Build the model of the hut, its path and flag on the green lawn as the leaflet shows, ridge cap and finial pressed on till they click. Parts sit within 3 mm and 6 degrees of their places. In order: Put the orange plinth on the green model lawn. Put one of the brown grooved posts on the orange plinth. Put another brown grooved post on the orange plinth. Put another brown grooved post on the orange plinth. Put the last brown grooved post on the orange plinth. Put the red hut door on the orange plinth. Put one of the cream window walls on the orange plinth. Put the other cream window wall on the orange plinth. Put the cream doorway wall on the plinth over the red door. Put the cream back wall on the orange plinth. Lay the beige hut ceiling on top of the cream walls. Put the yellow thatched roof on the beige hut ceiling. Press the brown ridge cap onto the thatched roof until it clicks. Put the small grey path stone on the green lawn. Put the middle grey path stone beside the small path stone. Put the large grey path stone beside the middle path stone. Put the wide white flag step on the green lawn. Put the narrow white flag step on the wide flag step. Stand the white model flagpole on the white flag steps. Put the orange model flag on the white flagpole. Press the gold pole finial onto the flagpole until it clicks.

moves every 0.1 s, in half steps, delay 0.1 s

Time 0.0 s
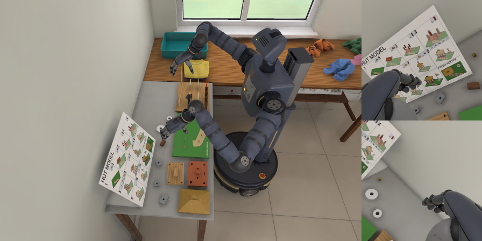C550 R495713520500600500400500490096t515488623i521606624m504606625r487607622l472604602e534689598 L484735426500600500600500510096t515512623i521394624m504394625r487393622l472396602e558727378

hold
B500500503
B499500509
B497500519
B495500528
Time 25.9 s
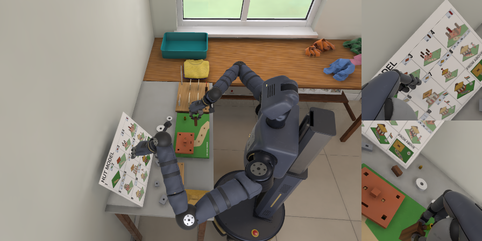C550 R512764472500600500400500507006t515531624i516558625m507545563r490542556l478541551e583724540 L452735394500600500594500467096t515512623i521394624m504394625r487393622l472396602e499728320

R473502395
R476502395
R480506397
R483510399499502501500
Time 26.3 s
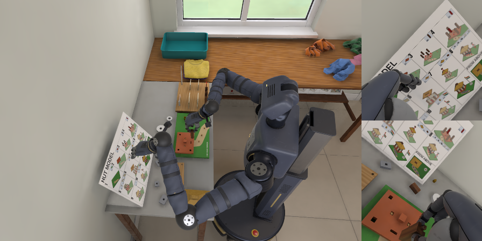C550 R506764448500600500400500507006t515531624i516558625m507545563r490543556l478542551e558726526 L452735394500600500594500467096t515512623i521394624m504394625r487393622l472396602e499728320

R490516421e440508430
R496524453500500500500
R497522480
R500510494
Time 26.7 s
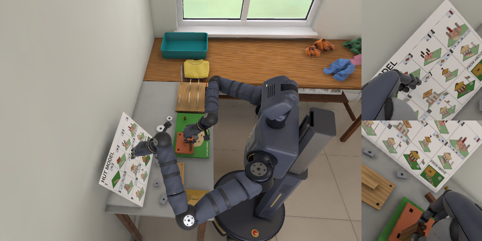C550 R504769433500600500400500508006t515531624i516558625m507545563r490543556l478542551e545729511 L452735393500600500594500467096t515512623i521394624m504394625r487393622l472396602e499728320

hold
hold
hold
R501500501499504504500
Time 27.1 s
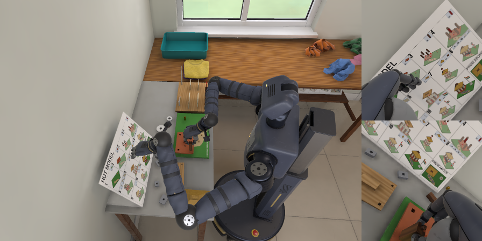C550 R504769433500600500400500508006t515531624i516558625m507545563r490543556l478542551e545729511 L452735393500600500594500467096t515512623i521394624m504394625r487393622l472396602e499728320

R500500503499508507500
R501502501500506506500
R501504501
R501506501
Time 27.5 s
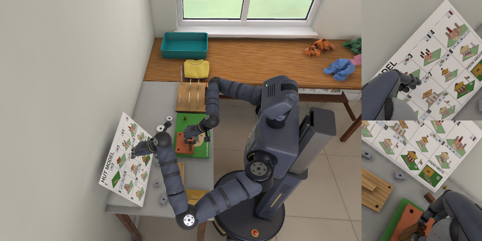C550 R504770434496600499401496512006t515531624i516558625m507545563r490543556l478542551e545730511 L452735394500600500594500467096t515512623i521394624m504394625r487393622l472396602e499728320

R500510500
R500514500
R500516500
R500510500
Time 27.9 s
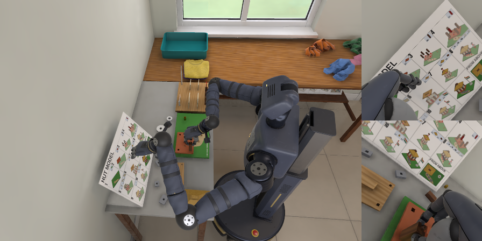C550 R504772434496600499401496512006t515531624i516558625m507545563r490543556l478542551e545731511 L452735393500600500594500467096t515512623i521394624m504394625r487393622l472396602e499728320

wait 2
Rt501507498i501493498
Rt500499500i500499500
Rt500498500i500501500
Rt500498500i500503500
Rt500497500i499504500
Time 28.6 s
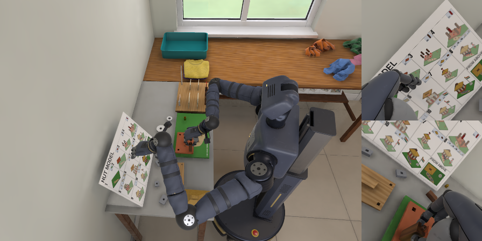C550 R504773434496600499401496512009t515529624i516560626m507545563r490543556l478542551e545732511 L452735393500600500594500467096t515512623i521394624m504394625r487393622l472396602e499728320

Rt500495500i499508500m500500502r500499502l500499501
Rt500497500m500497504r500496503l501497503
Ri500504500m500499505r500499505l501498505
Rm499499507r500499503
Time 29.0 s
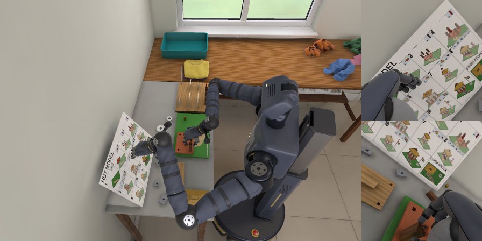C550 R504773434496600499401496512016t514525624i515567626m507544565r490542557l478540552e545732511 L452735393500600500594500467096t515512623i521394624m504394625r487393622l472396602e499728320

Rr500501505l500500502
R500490500m500500505l500500502
R500474500m500500502
R503462514t501499501i500502500m500500502r500500502l500500502
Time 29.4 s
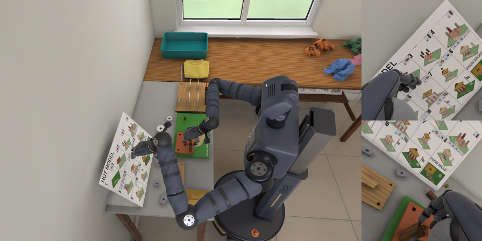C550 R504772434496600499401496512016t514525624i515568626m506543572r490541563l478539557e545731511 L452735394500600500594500467096t515512623i521394624m504394625r487393622l472396602e499728320

R505456537m500500502
R509462564l501500502e542472554
R513470588r500499501e566472573
R519478602501498499500
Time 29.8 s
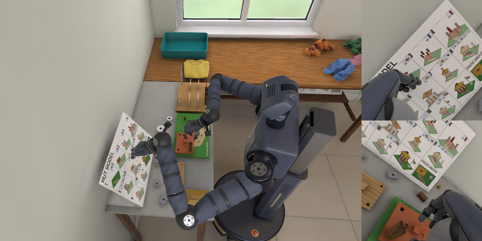C550 R505763444496600500401496512018t515524625i515570626m506543574r490541565l479539559e554725522 L452735393500600500594500467096t515512623i521394624m504394625r487393622l472396602e499728320

R523486604
R524492605
R527498605499500499500
R528500604499498499500
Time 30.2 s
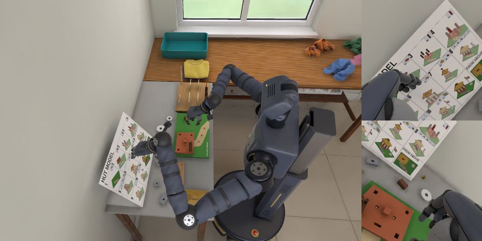C550 R510760464497600500401497511018t515524625i515570626m506543574r490540566l479539559e571724534 L452735394500600500594500467096t515512623i521394624m504394625r487393622l472396602e499728320

R528502604
R531502604501500499500e620482528
R533502602500500497500e614478517
R534502601e614482508
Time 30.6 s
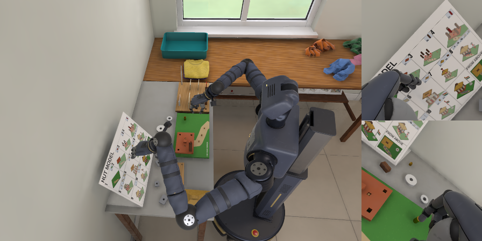C550 R516761487498600500401498510018t515524625i515570626m506543574r490540566l479539559e598722543 L452735394500600500594500467096t515512623i521394624m504394625r487393622l472396602e499728320

R537504601500498500500
R541506599501498499500
R543510598
R541518594500498497500
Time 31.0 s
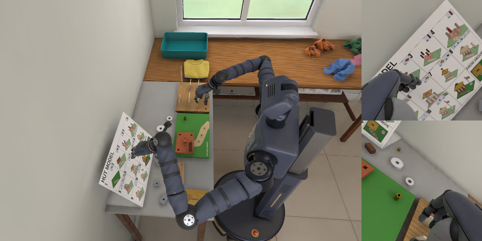C550 R525762510499600500400499509018t515524625i515570626m506543574r490540566l479539559e622718544 L452735394500600500594500467096t515512623i521394624m504394625r487393622l472396602e499728320

R539530585
R530536565500498500500
R518534538500498500500
R508526517
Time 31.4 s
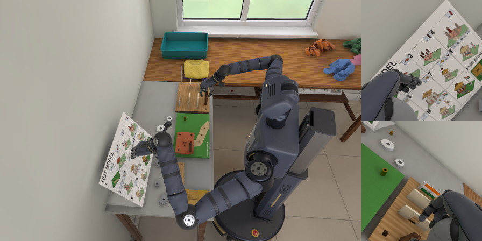C550 R534768529499600499400500507018t515524625i515570626m506543574r490540566l479539559e637715540 L452735394500600500594500467096t515512623i521394624m504394625r487393622l472396602e499728320

hold
hold
hold
R499506499501500499500
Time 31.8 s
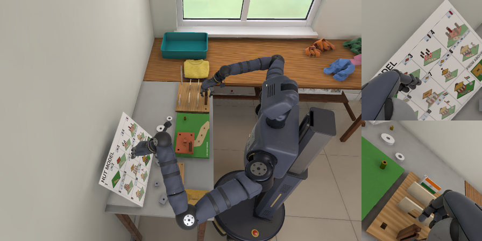C550 R534771530500600499400500507018t515524625i515570626m506543574r490540566l479539559e638715540 L452735394500600500594500467096t515512623i521394624m504394625r487393622l472396602e499728320

R499514499
R499518499
R500518500
R501516501
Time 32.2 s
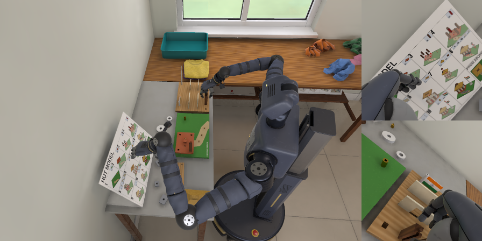C550 R534774530500600500400500507018t515524625i515570626m506543574r490540566l479539559e637715540 L452735394500600500594500467096t515512623i521394624m504394625r487393622l472396602e499728320

R500512500
hold
hold
hold
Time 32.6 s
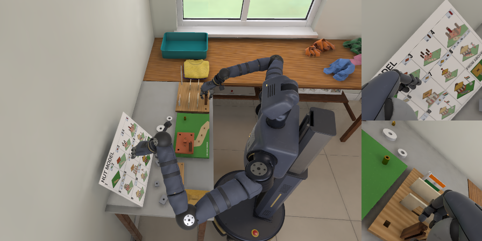C550 R534776530500600500400500507018t515524625i515570626m506543574r490540566l479539559e636715540 L452735394500600500594500467096t515512623i521394624m504394625r487393622l472396602e499728320

Rt500507500i500494500
hold
Rt500507499i500494499
Rt499507499i500494499
Ri500494500
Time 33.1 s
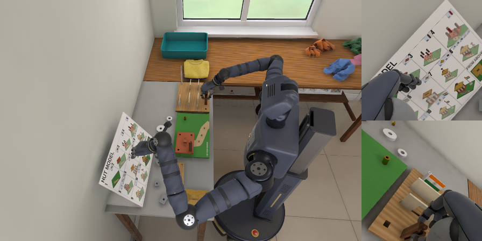C550 R534776530500600500400500507007t515531625i515564625m507543574r490540566l479539559e636715540 L452735394500600500594500467096t515512623i521394624m504394625r487393622l472396602e499728320

Rt500499500i499500500
Rt501504498i501496498m500500499
Rt502510496i502491496m500500497r500500497l500500498
Rt502515495i502488496
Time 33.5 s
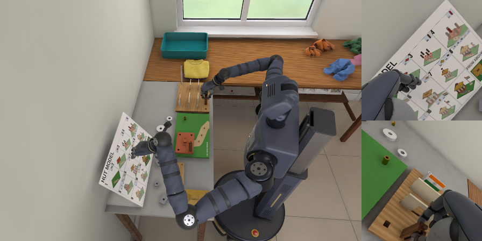C550 R534776530500600500400500507005t515533624i516562625m507543573r490540565l479539559e636715540 L452735394500600500594500467096t515512623i521394624m504394625r487393622l472396602e499728320

Rt501513496m500500497r500500497l501500497
R500492500m500500497r500500497l501501497
R500480500i502488496m500500497
R497468491m500500497r500500497l500500498
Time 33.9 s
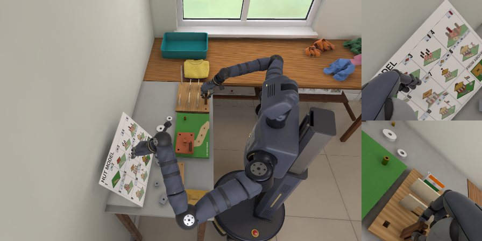C550 R534775530500600500400500507004t515534624i516562625m507544570r490540562l479540556e636715540 L452735394500600500594500467096t515512623i521394624m504394625r487393622l472396602e499728320

R490462476m500500497r500500497l500500498
R479464453
R468468430m500500497r500501497l500501498
R460474413
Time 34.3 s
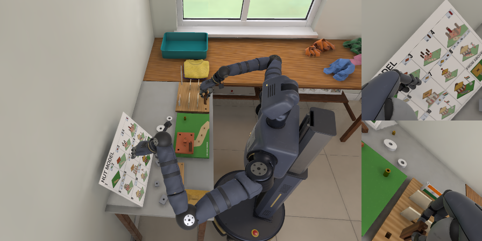C550 R531767523500600500400500507004t515534624i516562625m507544566r490540559l479540553e634716541 L452735394500600500594500467096t515512623i521394624m504394625r487393622l472396602e499728320

R457482408
R454488408m500501498r499501499l500501499e406514513
R454492408e397510506
R454492408
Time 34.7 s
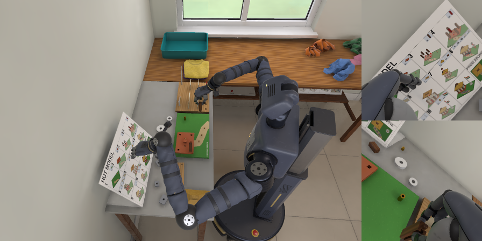C550 R521763503500600500400500507004t515534624i516562625m507544564r490541557l478541552e616719544 L452735394500600500594500467096t515512623i521394624m504394625r487393622l472396602e499728320

R454496408r500502499
R454496408
R454498408
R453498409e387506462
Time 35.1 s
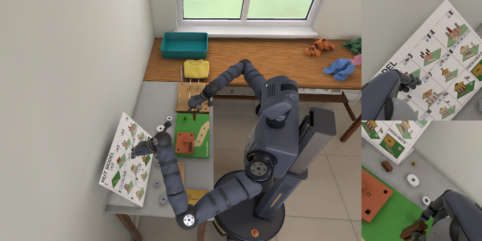C550 R511762482500600500400500507004t515534624i516562625m507545563r490543556l478541551e591723542 L452735394500600500594500467096t515512623i521394624m504394625r487393622l472396602e499728320

R452498407e390502453
R452498407e393504442
R454502408e402504437
R454502408e410500434
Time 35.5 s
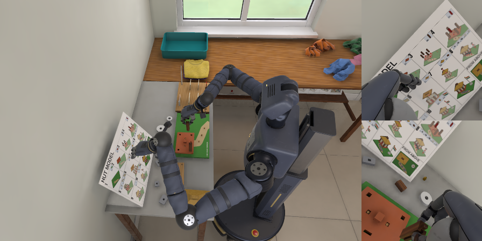C550 R499762459501600500400501507004t515534624i516562625m507545563r490543556l478541551e562724528 L452735394500600500594500467096t515512623i521394624m504394625r487393622l472396602e499728320

R453502409499502501500
R454508413
R459518417
R470526437501500501500
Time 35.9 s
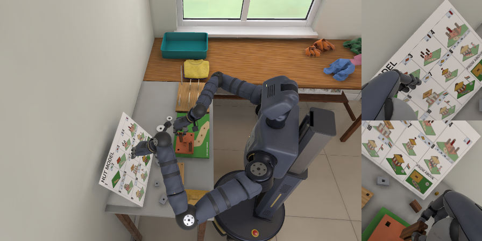C550 R490764442501600500400501508004t515534624i516562625m507545563r490543556l478541551e548725516 L452735393500600500594500467096t515512623i521394624m504394625r487393622l472396602e499728320

R483530466
R493522487
R500510497
hold
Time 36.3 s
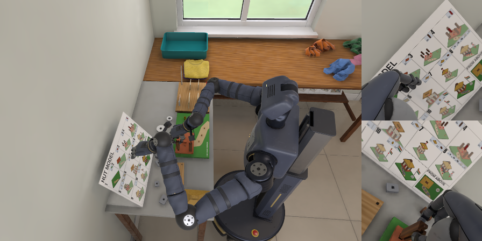C550 R486769435500600500400500508004t515534624i516562625m507545563r490543556l478541551e542728507 L452735394500600500594500467096t515512623i521394624m504394625r487393622l472396602e499728320

hold
R500500500t502512496
R501502501
R504502501501496504500
R506504500503494506500
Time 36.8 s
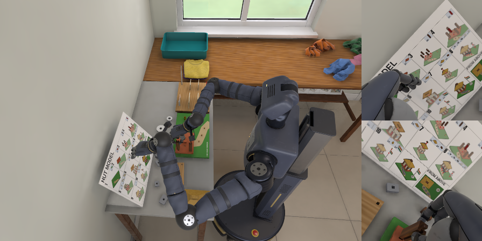C550 R486769435500600501400500508004t516534624i516562625m507545563r490543556l478541551e543729508 L452735393500600500594500467096t515512623i521394624m504394625r487393622l472396602e499728320

R503506500
R500506500
R500508500
R500512500
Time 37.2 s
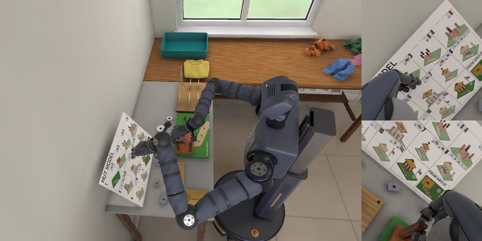C550 R487770435497600502400497505004t516534624i516562625m507545563r490543556l478541551e543729508 L452735393500600500594500467096t515512623i521394624m504394625r487393622l472396602e499728320

R501516501
R501514501
hold
hold
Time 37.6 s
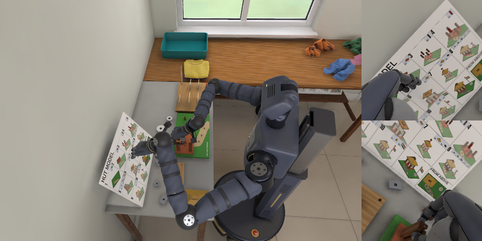C550 R487773435497600502400497505004t516534624i516562625m507545563r490543556l478541551e543731508 L452735393500600500594500467096t515512623i521394624m504394625r487393622l472396602e499728320

R500502500t501508498i501491498
Rt500503499i500497499
Rt500499500i500501500
Rt500498500i500502500
Rt500497500i500503500
hold
Rt500497500m500500501r500499501l500500501
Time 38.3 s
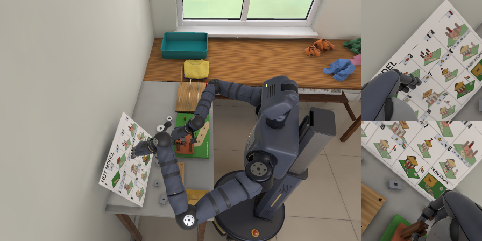C550 R487774435498600502400498505008t516532624i516564625m507545563r490543556l478541551e543731508 L452735393500600500594500467096t515512623i521394624m504394625r487393622l472396602e499728320

Rt500496500i500501500m500499505r500498504
R500496500i500502500m500500506r500499503l501498505
R500480500t500497501m500500506r500498506l500499503e497484500
R501466504t500497501i500503501m500500502r500499505l501497504e499476504
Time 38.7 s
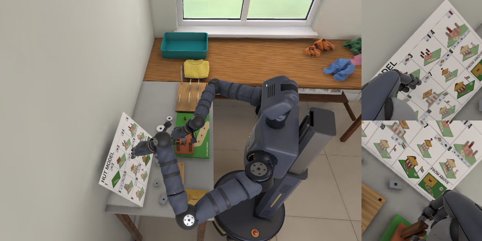C550 R487773435498600502400497505013t515527624i516566625m507544567r490542559l478541553e543731508 L452735393500600500594500467096t515512623i521394624m504394625r487393622l472396602e499728320

R512462527m499500502r500500504l501498503e515480527
R523468555t500498500m499500502r500500502l501499503e535482550
R533476580r500500502e554484567
R540484592m500500502e571490576
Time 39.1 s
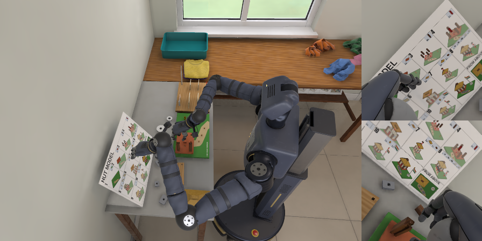C550 R489766441497600502400497505017t515525625i516570626m506544571r490541564l479538558e547726514 L452735393500600500594500467096t515512623i521394624m504394625r487393622l472396602e499728320

R543490598499500499500m500500502r500500502l500501501e585492579
R544494600m500500502
R544496600m500500502
R544498600
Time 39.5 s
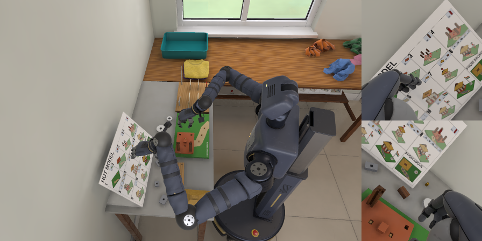C550 R500763465497600501400497505018t515524624i516570626m506544573r490540566l479539559e571724534 L452735393500600500594500467096t515512623i521394624m504394625r487393622l472396602e499728320

R544500600500502497500
R545502598
R545502598e617484531
R544504600e616482521
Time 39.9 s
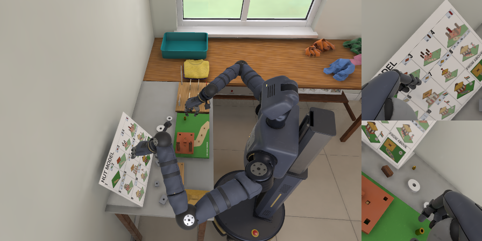C550 R508763484498600501400498506018t515524624i516570626m506544574r490541566l479539559e589723542 L452735394500600500594500467096t515512623i521394624m504394625r487393622l472396602e499728320

R544504600e607484510
R543504598e605482504
R543506598
R545506598499502499500
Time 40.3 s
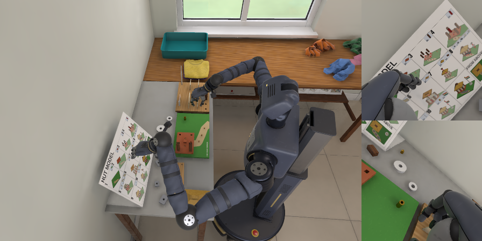C550 R518764506499600501400499506018t515524624i516570626m506544574r490541566l479539559e614719544 L452735394500600500594500467096t515512623i521394624m504394625r487393622l472396602e499728320

R547508600
R545508598
R544512594
R539514585
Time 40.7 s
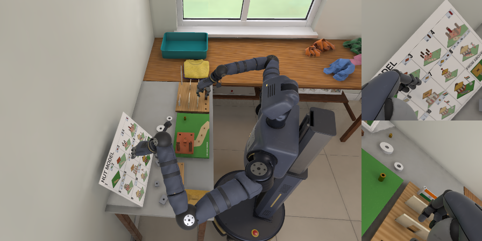C550 R530766531499600500400499507018t515524624i516570626m506544574r490541566l479539559e635715541 L452735394500600500594500467096t515512623i521394624m504394625r487393622l472396602e499728320

R526520558500500497500
R515522530
R506516511
hold
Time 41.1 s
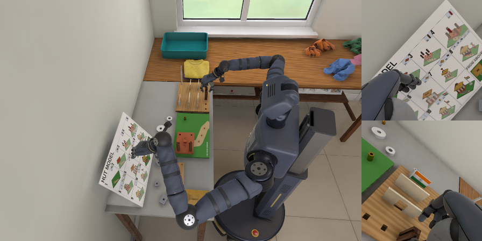C550 R535770542500600500400500507018t515524624i516570626m506544574r490541566l479539559e638714539 L452735394500600500594500467096t515512623i521394624m504394625r487393622l472396602e499728320

hold
hold
hold
R500504500
R500512500
